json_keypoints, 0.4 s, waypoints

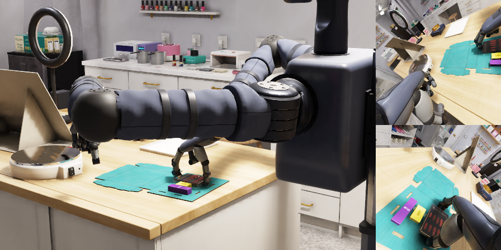R 454 -36 17, 0 0 -100, 100 6 0, 75, tips 15 2 125, 24 92 126, 6 92 125, -10 43 56, -22 42 51. L 556 220 107, 0 0 -100, -76 66 0, 27, tips 16 -18 106, 16 -76 107, 6 -44 74, -10 -40 66, -22 -39 60. Base. Camera -500 1237 538, 59 -78 -23, -80 -60 -2
{"right": {"points": [454.1, -36.7, 137.5, 406.7, -39.3, 17.4, 501.9, -33.3, 17.6], "thumb": [14.8, 1.9, 124.7], "index": [23.9, 92.4, 125.6], "middle": [6.2, 92.2, 125.2], "ring": [-9.8, 43.3, 55.6], "little": [-21.7, 41.7, 50.9]}, "left": {"points": [555.8, 220.4, 227.3, 538.4, 235.9, 107.2, 574.2, 204.9, 107.4], "thumb": [15.8, -17.8, 106.5], "index": [16.2, -76.4, 107.1], "middle": [6.4, -43.9, 74.3], "ring": [-9.8, -40.4, 65.8], "little": [-21.5, -38.8, 60.0]}, "base": [0.0, 0.0, 0.000]}

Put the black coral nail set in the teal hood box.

{"right": {"points": [454.3, -36.9, 136.3, 404.3, -39.4, 16.2, 504.9, -34.6, 16.4], "thumb": [14.7, -1.4, 124.3], "index": [23.6, 95.6, 125.5], "middle": [6.3, 95.1, 125.1], "ring": [-10.0, 43.6, 55.3], "little": [-21.1, 41.3, 51.4]}, "left": {"points": [556.1, 219.8, 226.8, 538.5, 235.5, 106.7, 574.6, 204.1, 106.9], "thumb": [15.8, -17.8, 106.4], "index": [16.0, -76.4, 107.0], "middle": [6.4, -43.9, 74.2], "ring": [-9.8, -40.4, 65.7], "little": [-21.2, -39.5, 59.8]}, "base": [0.0, 0.0, 0.001]}
